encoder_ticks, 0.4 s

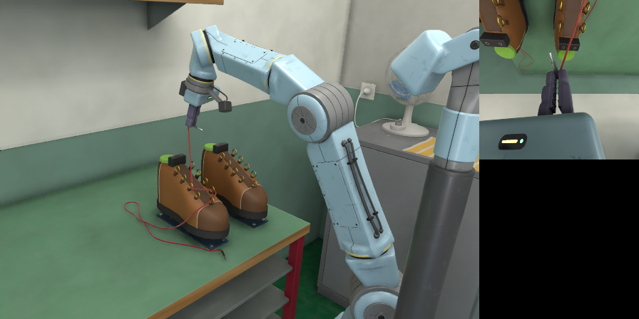R joints -30 20 -35 65 -17 101 -50, 578 79 284, 26 6 -96, -31 95 -3, 5. Torso joints 339. Base. Camera -193 708 563, 64 -68 -36, -71 -70 5
1702,2271,1655,2784,1858,3198,1480,5,339,0,0,2048

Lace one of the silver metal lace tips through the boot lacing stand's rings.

1593,2199,1549,2921,1861,3004,2004,0,339,0,0,2048
